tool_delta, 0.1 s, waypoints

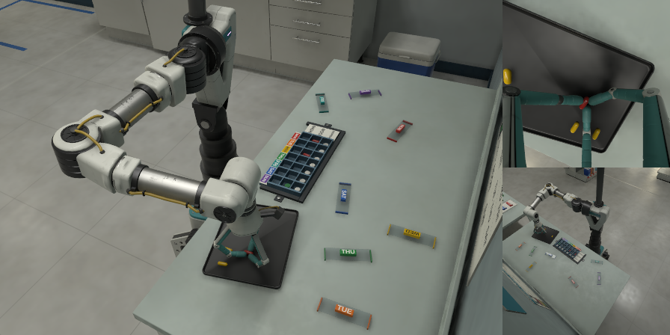R -67 909 639, -1 100 0, -41 0 -91, 10, tips 0 -13 167, 9 6 167, -9 6 167. Base. Camera 1744, -5 68 74, 100 7 0

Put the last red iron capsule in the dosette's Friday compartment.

R503411452499501500497t500503499i499499499m500498500 B500500500
